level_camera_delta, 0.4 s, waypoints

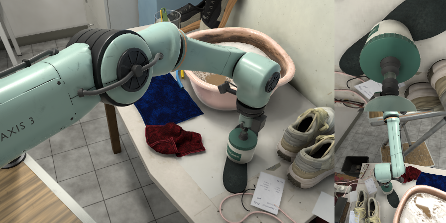R 197 604 569, 0 100 0, 66 0 75, 0. Camera 676, 0 67 74, 100 0 0

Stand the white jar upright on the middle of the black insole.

R500503500500500500540
